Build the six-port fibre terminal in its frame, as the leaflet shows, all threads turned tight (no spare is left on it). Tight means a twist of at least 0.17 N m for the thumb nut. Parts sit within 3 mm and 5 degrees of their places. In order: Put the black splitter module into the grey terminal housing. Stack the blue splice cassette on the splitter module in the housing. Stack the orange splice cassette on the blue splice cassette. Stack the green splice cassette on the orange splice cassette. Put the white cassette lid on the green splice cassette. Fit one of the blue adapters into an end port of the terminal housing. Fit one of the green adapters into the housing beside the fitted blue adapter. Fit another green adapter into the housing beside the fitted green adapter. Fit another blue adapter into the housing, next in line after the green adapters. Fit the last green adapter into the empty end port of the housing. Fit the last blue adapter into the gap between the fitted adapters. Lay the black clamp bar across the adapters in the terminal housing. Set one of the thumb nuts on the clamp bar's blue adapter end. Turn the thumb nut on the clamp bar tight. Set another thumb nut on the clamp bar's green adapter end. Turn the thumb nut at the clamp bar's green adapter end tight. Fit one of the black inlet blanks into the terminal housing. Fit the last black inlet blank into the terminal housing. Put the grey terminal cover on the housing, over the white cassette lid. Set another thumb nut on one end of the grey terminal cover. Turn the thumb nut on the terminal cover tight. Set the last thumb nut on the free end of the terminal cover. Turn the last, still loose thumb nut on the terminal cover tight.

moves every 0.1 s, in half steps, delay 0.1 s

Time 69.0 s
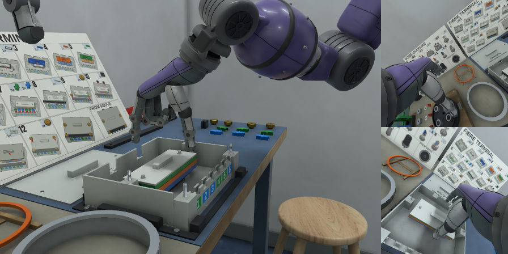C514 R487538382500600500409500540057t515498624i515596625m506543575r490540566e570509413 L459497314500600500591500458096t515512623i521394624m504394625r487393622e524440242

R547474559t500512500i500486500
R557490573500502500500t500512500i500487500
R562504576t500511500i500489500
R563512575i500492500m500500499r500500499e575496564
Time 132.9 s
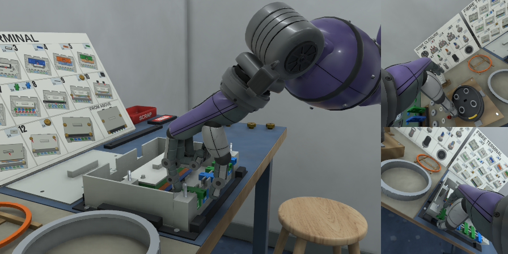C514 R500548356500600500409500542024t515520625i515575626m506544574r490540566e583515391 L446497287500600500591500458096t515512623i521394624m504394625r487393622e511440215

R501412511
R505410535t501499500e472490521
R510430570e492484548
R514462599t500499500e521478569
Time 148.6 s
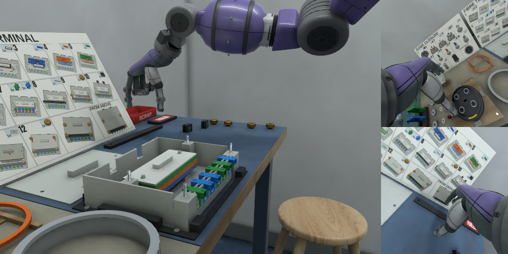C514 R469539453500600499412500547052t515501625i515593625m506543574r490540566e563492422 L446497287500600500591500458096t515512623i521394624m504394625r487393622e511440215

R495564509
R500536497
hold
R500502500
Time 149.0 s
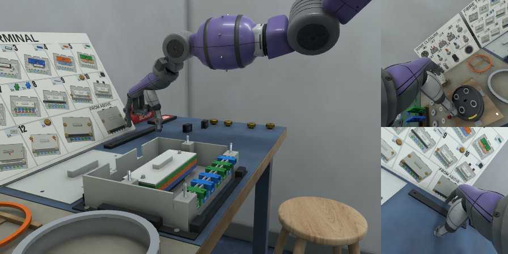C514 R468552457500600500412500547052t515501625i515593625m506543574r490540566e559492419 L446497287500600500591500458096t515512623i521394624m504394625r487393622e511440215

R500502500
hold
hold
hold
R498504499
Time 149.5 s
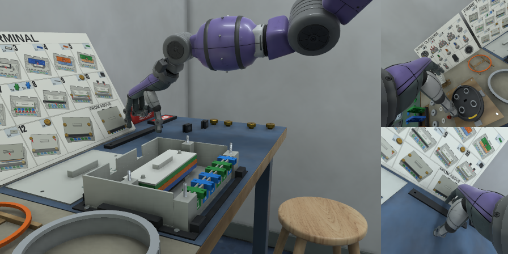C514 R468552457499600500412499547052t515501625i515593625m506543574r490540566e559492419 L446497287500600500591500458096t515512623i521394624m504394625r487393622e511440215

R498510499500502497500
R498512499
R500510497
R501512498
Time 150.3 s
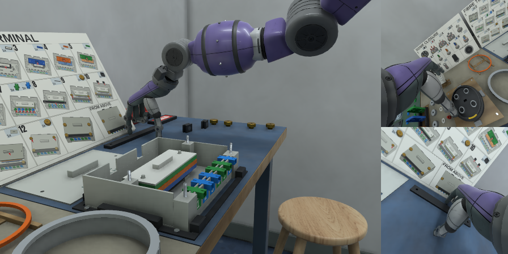C514 R468556456501600500412501548052t515501625i515593625m506543574r490540566e557492418 L446497287500600500591500458096t515512623i521394624m504394625r487393622e511440215

R511500493
R516502493
R514500493
R515500491
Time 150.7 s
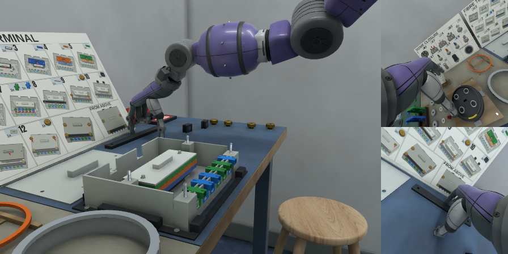C514 R470556455500600500412500548052t515501625i515593625m506543574r490540566e560494418 L446497287500600500591500458096t515512623i521394624m504394625r487393622e511440215

R515500491
R516500493
R514500493e521504509
R509500495e515500507
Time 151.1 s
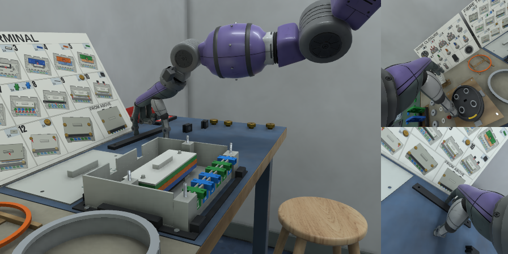C514 R473556453500600500412500548052t515501625i515593625m506543574r490540566e564496418 L446497287500600500591500458096t515512623i521394624m504394625r487393622e511440215

R503500497t500502500i500496498
R496494502t500505497i500490489
R493490502t500509491i501487483
R493492505t501512483i501489486
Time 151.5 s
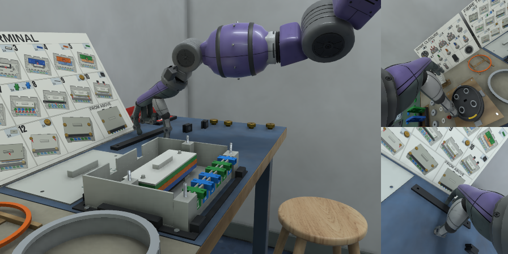C514 R473556453500600500412500548043t515506623i515583618m506543574r490540566e565496419 L446497287500600500591500458096t515512623i521394624m504394625r487393622e511440215

R493500505t501509486i501490494
R492504504t500510491i500497499
R492504504t501508497i501495500
R492504504t500504498i501494498m500500499r500500499
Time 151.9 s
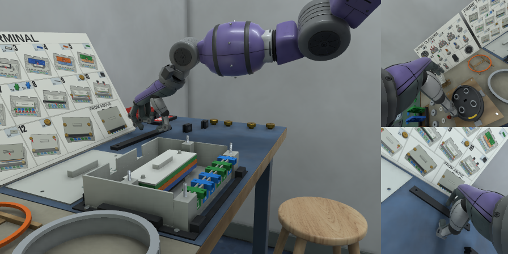C514 R472555454501600500412501548024t516519607i516573608m506543574r490540566e563495419 L446497287500600500591500458096t515512623i521394624m504394625r487393622e511440215

R493504502t500498500i500498500m500501500r500500499
R492504504t500501500r500500501
R493504505m500500501r500500501
R493504505t500504499i501494498m500500499r500500499
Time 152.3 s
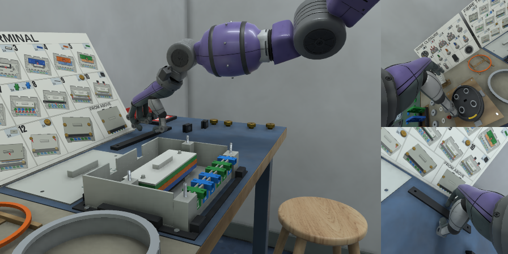C514 R470556455501600500412501548021t517522606i517570608m506544574r490540566e561494419 L446497287500600500591500458096t515512623i521394624m504394625r487393622e511440215

R493504505t501510497i502488495m500500497r500500497
R492504504t500501500i500501500m500499500r500501500
R492504504t500498501m500500502r500500501
R492504504m500500502
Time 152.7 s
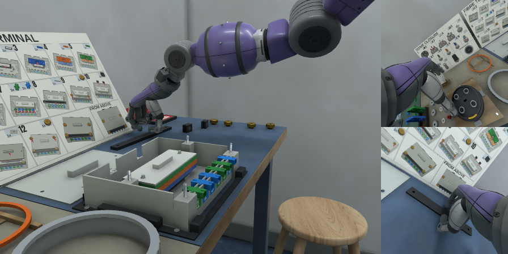C514 R469557456501600500412501548012t517527605i518566606m506543573r490541565e559493418 L446497287500600500591500458096t515512623i521394624m504394625r487393622e511440215

R495504503
R496502502
hold
hold
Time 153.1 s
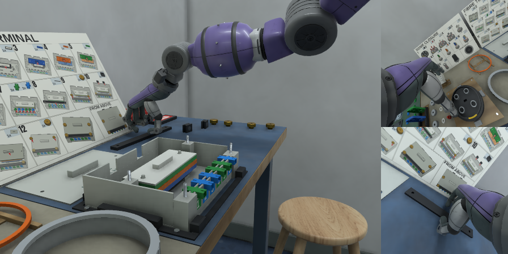C514 R468558456501600500412501548017t517524606i517570607m506544574r490540566e556492418 L446497287500600500591500458096t515512623i521394624m504394625r487393622e511440215

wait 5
R502502501500504500500
R503504500500506500500
R503504500499506502500
R503506500502506501500
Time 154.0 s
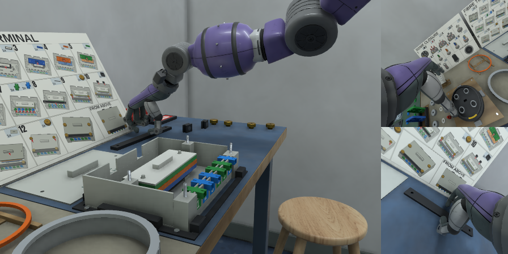C514 R468558456500600500414500550017t517524606i517570607m506544574r490540566e557492418 L446497287500600500591500458096t515512623i521394624m504394625r487393622e511440215

R503508500
R500512497
R498512499
R500512500
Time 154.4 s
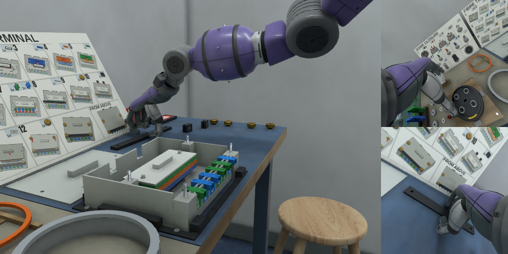C514 R468560456500600501415500552017t517524606i517570607m506544574r490540566e557493417 L446497287500600500591500458096t515512623i521394624m504394625r487393622e511440215

R500508500
R500506500
hold
hold
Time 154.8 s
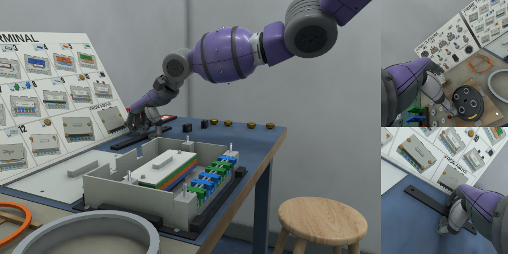C514 R468561456500600501415499552017t517524606i517570607m506544574r490540566e556493416 L446497287500600500591500458096t515512623i521394624m504394625r487393622e511440215

hold
Rt500499500i500501501
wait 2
Rt500505500i500496501
hold
Ri500495500
Ri501495500
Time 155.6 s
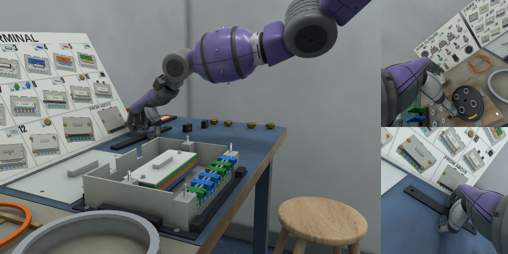C514 R468561456500600501415499552013t517528606i517567608m506544574r490540566e556493416 L446497287500600500591500458096t515512623i521394624m504394625r487393622e511440215

Rt500501500
Rt500502500
Rt500501499i500498499
Rt501508496i501491496m500500497r500500498
Rt502514493i503485492r500500497
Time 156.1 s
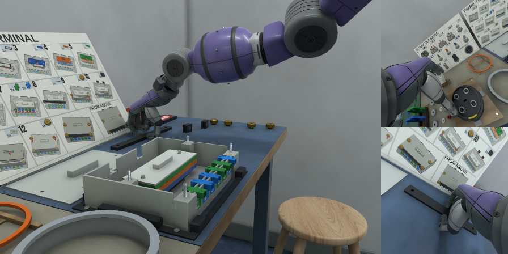C514 R468561456500600501415500552009t517529606i518563607m506544574r490540566e556493416 L446497287500600500591500458096t515512623i521394624m504394625r487393622e511440215

Ri503486493m500500497r500500497
R500494500t501514494m500500497r500500497
R500478500t501513495i501487494m500500497r500500497
R501454496t501511495i501488494m500500497r500500497
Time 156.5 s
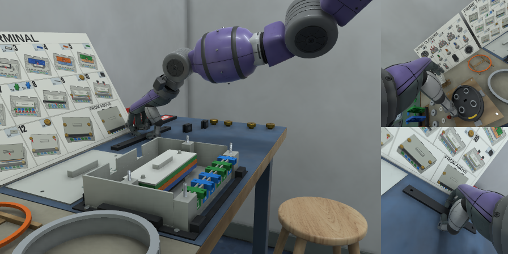C514 R469561456500600501415500552008t518530606i519563607m506544570r490540562e556493416 L446497287500600500591500458096t515512623i521394624m504394625r487393622e511440215

R506428487t501510496i501489495m500500497r500501497
R516422464498498499500t500508496i501490496m500500497r500501497
R530432434498496499500t500507496i501491496m500500497
R541450409498496499500t500506497i501492496m500500497r500501498
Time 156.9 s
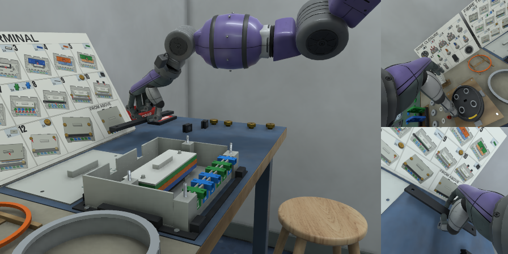C514 R471547451500600500414500552008t518530607i518563608m506544566r490541558e563494419 L446497287500600500591500458096t515512623i521394624m504394625r487393622e512440215

R547466399500496500500t500505498i501493497m500501498
R548478394500496500500t500504498i501494497r500501499
R548486394498494499500m500501499r500501499e551522488
R549486393t499503498i500495498
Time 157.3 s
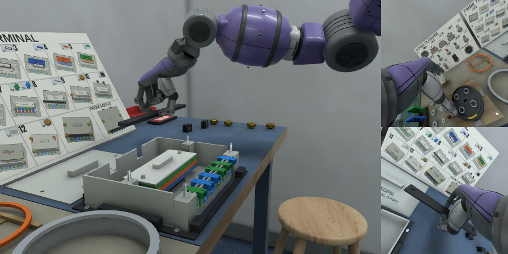C514 R480541431500600501413499549009t518530607i518563608m506545563r490542556e575500418 L446497287500600500591500458096t515512623i521394624m504394625r487393622e511440215

R549486393498496499500
R549486393498496499500
R548486394498494499500t500502498m500500501r500500501
R548488392
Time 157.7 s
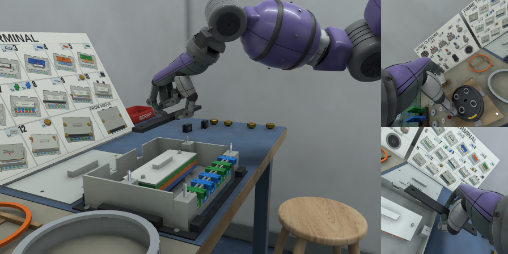C514 R490538410500600501411499547009t517530607i518563608m506545563r490543555e584505414 L446497287500600500591500458096t515512623i521394624m504394625r487393622e511440215

R545488395498496499500i501496498
R548490392498496499500m500500501r500499501
R549492390500494500500
R546508400i501495498e519520458
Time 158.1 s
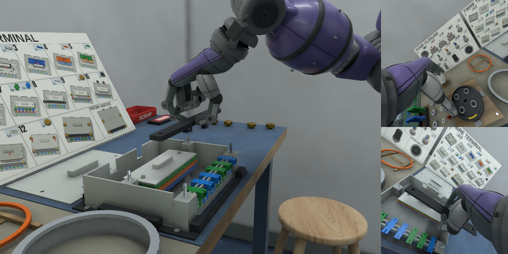C514 R500535388500600500410500544009t518530606i518563608m506545564r490542557e589509406 L446497287500600500591500458096t515512623i521394624m504394625r487393622e511440215

R537528417498496499500i501494497r500501500
R526542443t500503498m500500499r500501499
R512544473
R504534493
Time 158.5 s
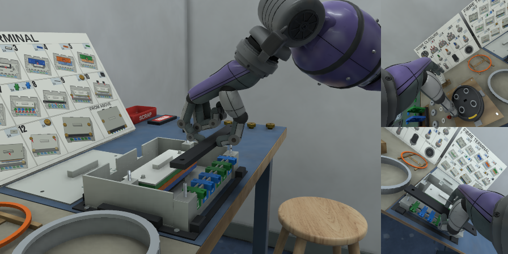C514 R507541373500600500409500542009t518530606i518563608m506545564r490543556e593513399 L446497287500600500591500458096t515512623i521394624m504394625r487393622e511440215

R500516500m500500499
hold
hold
Rt499503498
hold
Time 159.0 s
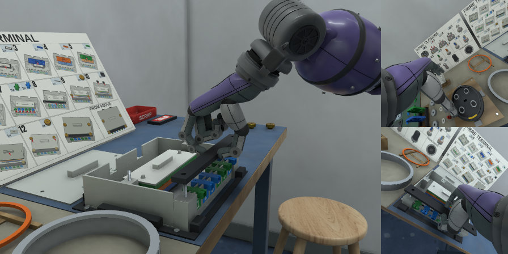C514 R507544373500600500409500542009t518530606i518563608m506545563r490543556e595513398 L446497287500600500591500458096t515512623i521394624m504394625r487393622e511440215

hold
hold
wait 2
R500502500
R499504502502500501500
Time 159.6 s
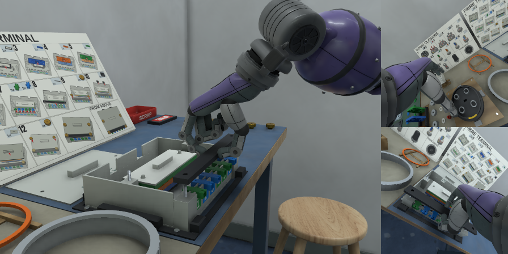C514 R507544373500600499409500542009t517530606i518563608m506545563r490543556e595513398 L446497287500600500591500458096t515512623i521394624m504394625r487393622e511440215

R499506502
R500506500
R501506498
R500506500
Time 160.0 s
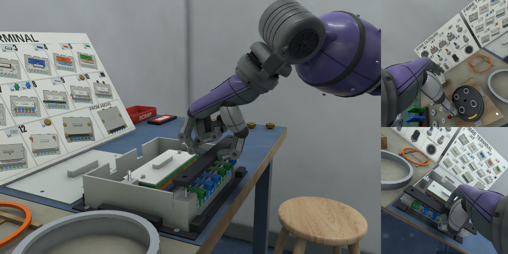C514 R507545373499600500409499542009t517530606i518563608m506545563r490543556e595513398 L446497287500600500591500458096t515512623i521394624m504394625r487393622e511440215

R500506500
R500510500
R501512498
R501512498
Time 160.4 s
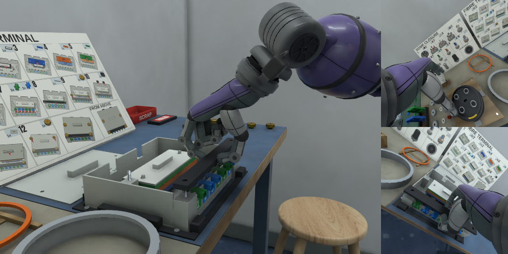C514 R507547373499600500409499542009t517530606i518563608m506545563r490543556e596513397 L446497287500600500591500458096t515512623i521394624m504394625r487393622e511440215

R500512500
R500512500
R502512501
R500508500
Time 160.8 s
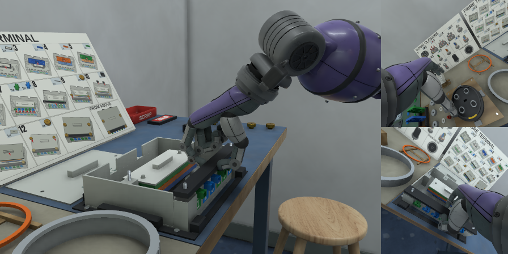C514 R507549373499600500409499542009t517530606i518563608m506545563r490543556e597513397 L446497287500600500591500458096t515512623i521394624m504394625r487393622e511440215

R500506500
hold
R500504500
Ri501493497
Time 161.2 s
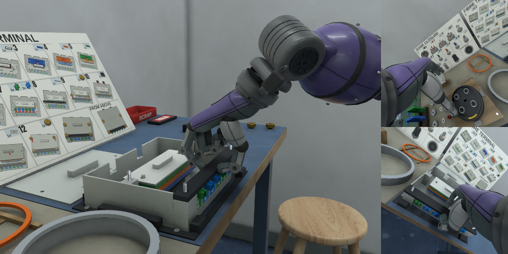C514 R507550373499600500409499542009t517530606i518563608m506545563r490543556e597513397 L446497287500600500591500458096t515512623i521394624m504394625r487393622e511440215

Rt500504499
R500500500t500504498i501492496
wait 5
Rt500502499i501496498
Rt500501500i500499500
Rt500499500i500501500
Rt500498500i500502500
R500500500t500497500i500502500
Rt500497500i500503500
Rt499496500i499504500m500499504r500499503
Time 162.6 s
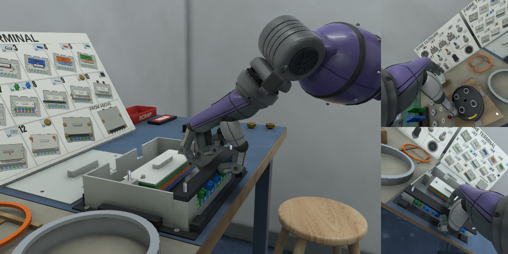C514 R507550373499600500409499542012t517528606i518565608m506545563r490543556e597513397 L446497287500600500591500458096t515512623i521394624m504394625r487393622e511440215

Rm500498507r500499505
Rt500498500m500498507r500499505
Ri500501500m500500506r500499505
Rm500501504r500499504
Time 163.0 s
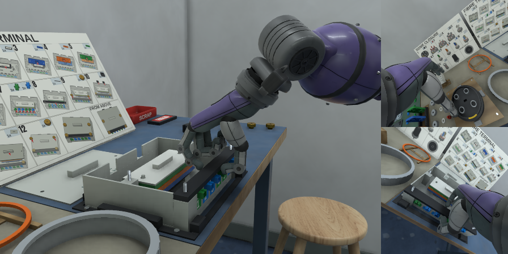C514 R507550373499600500409499542017t516524606i517569608m506543569r490542561e597513397 L446497287500600500591500458096t515512623i521394624m504394625r487393622e511440215

R500498500m500501503r500499504
R500494500
R500488500m500500501
R500476500
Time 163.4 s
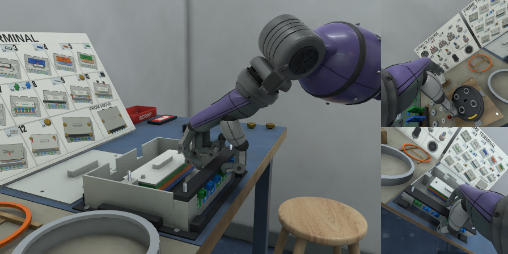C514 R507550373499600500409499542018t517524606i517570608m506544574r490540566e597513397 L446497287500600500591500458096t515512623i521394624m504394625r487393622e511440215

R500462500
R500456500
R500464500
R500478500
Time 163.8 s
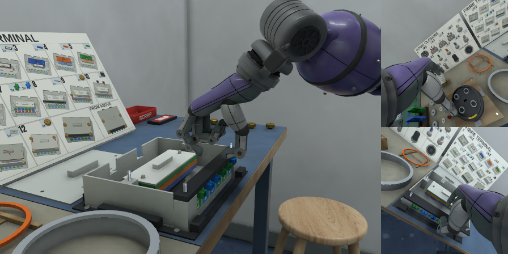C514 R507543373499600500409499542018t517524606i517570608m506544574r490540566e595513397 L446497287500600500591500458096t515512623i521394624m504394625r487393622e511440215

hold
R500498500
hold
hold
Rt500500501i500501502m500500501
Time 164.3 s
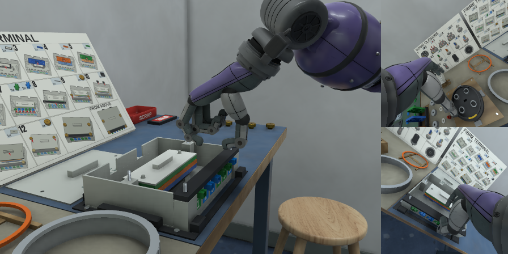C514 R507540373499600500409499542018t517524606i517570608m506544574r490540566e594513397 L446497287500600500591500458096t515512623i521394624m504394625r487393622e511440215

Rt501496508i500507510m499501510
Rt501484516i501520516m499507529
Rt500472516i503529513m499535546
Rt500471507i506525505m501554537
Rt498482500i503513500m501547518
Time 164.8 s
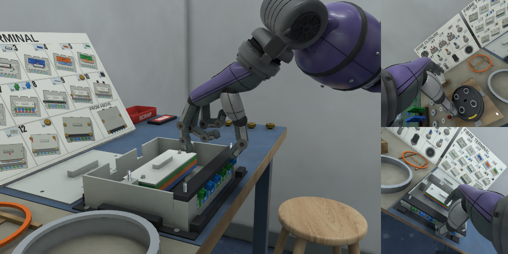C514 R507540373499600500409499542051t518507624i518593625m505553608r490540566e594513397 L446497287500600500591500458096t515512623i521394624m504394625r487393622e511440215

Rt498491498i504504499m501527502
Ri502501500m500513500
Rm500507500
R500492500t499506501i500495500m500492500
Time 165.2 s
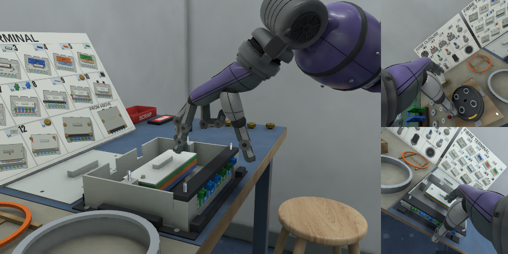C514 R507540373499600500409499542096t516488623i523604625m506603625r490540566e594513397 L446497287500600500591500458096t515512623i521394624m504394625r487393622e511440215

R500476500t499512502i500488501m500489500
R504462514500502500500t500513501i500487501m500489500
R514458540500506500500t500512500i500488500m500489500
R522466567500512500500t500510500i500489500m500488500e518482541
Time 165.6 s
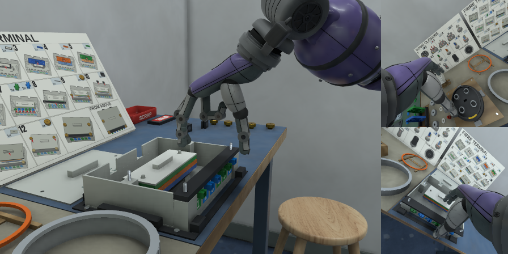C514 R507536374499600500409499542080t515499625i523593626m506594625r490540566e593513397 L446497287500600500591500458096t515512623i521394624m504394625r487393622e511440215

R527484584500514500500t500511500i500490500m500488500
R530498592500516500500t500511500i500489500m500488500
R531508595500518500500t500510500i500488500m500488500
R531510595500518500500t500509500i500490500m500493500
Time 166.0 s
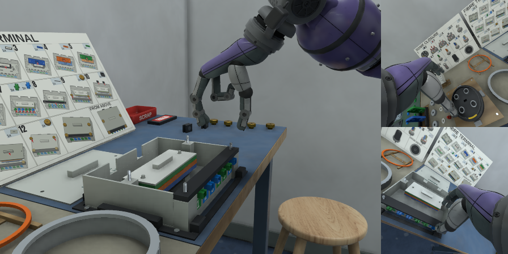C514 R513532390499600500414499550051t515513625i523579626m506579626r490540566e600509406 L446497287500600500591500458096t515512623i521394624m504394625r487393622e511440215

R532514596501518498500t500509500m500494500
R531514598501518498500t500505499i500496499m500495499r500500499
R531514598500520500500t500500499i500499500m500498500r500499500e546462532
R531514598500520500500t500502500i500498500m500499500r500499500
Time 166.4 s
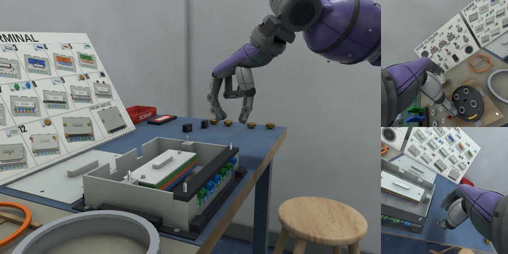C514 R519534409500600500421500561031t515523624i523569625m506569625r490540566e610503413 L446497287500600500591500458096t515512623i521394624m504394625r487393622e512440215

R531514595500518500500t501513498i500494499m500495499r500500498
R531514595500518500500t500502500i500501500m500501500r500501500
R532514596503518500500i500503500m500502500
R534514595503518500500
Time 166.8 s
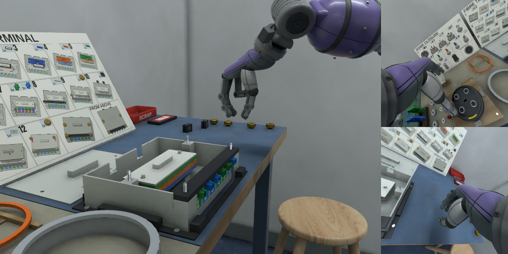C514 R525537429500600499429500571021t516530623i523565625m506566625r490540565e618495418 L446497287500600500591500458096t515512623i521394624m504394625r487393622e511440215

R532514596501518498500
R531514595500518500500e514476517
R532516593500518500500
R532516596502518501500
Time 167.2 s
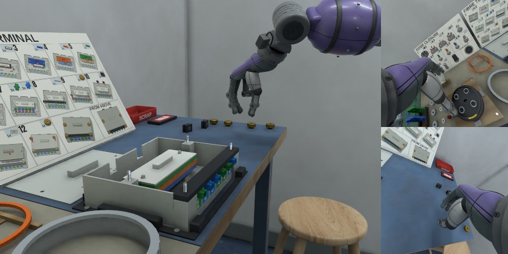C514 R531540448500600500439500579029t515525624i523569625m506569625r490541566e622490421 L446497287500600500591500458096t515512623i521394624m504394625r487393622e512440215

R531516595502518501500
R530518592501518498500
R529522588501518498500
R524526572500514500500
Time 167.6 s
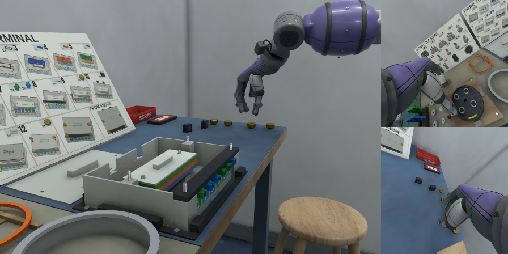C514 R538544468500600500449500586029t515525624i523569625m506569625r490541566e622488424 L446497287500600500591500458096t515512623i521394624m504394625r487393622e512440215

R516534544502508501500
R506528521503504500500
R502518504
R499504502
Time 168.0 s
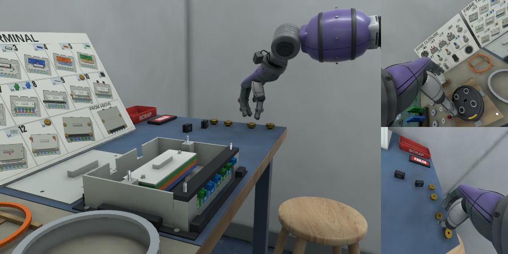C514 R541550479500600500456500590029t515525624i523569625m506569625r490541566e620489424 L446497287500600500591500458096t515512623i521394624m504394625r487393622e511440215

hold
hold
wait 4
R501504498499500502500
R501508498
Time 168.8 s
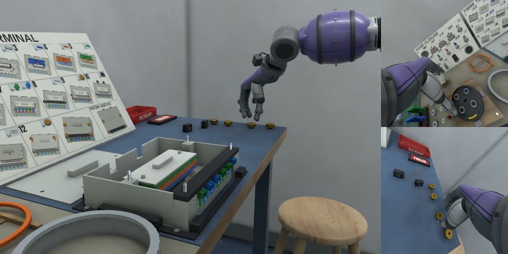C514 R541550479500600501456499590029t515525624i523569625m506569625r490541566e619489424 L446497287500600500591500458096t515512623i521394624m504394625r487393622e511440215

R501510498
R500510500
R500512500
R500512500
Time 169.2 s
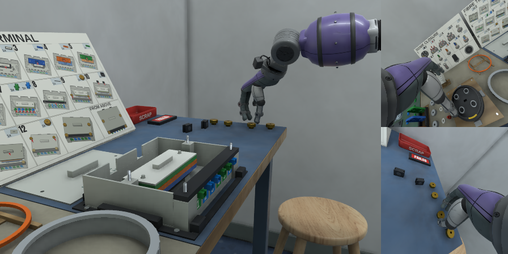C514 R541552478499600500456500590029t515525624i523569625m506569625r490541566e619490423 L446497287500600500591500458096t515512623i521394624m504394625r487393622e511440215

R500512500
R500512500
R500514500
R500512500
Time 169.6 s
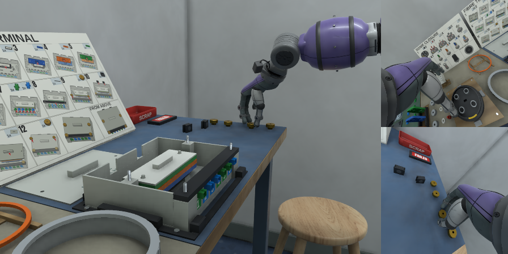C514 R541555479499600500456500590029t515525624i523569625m506569625r490541566e618491423 L446497287500600500591500458096t515512623i521394624m504394625r487393622e511440215

R500508500
R500506500
hold
R500504500
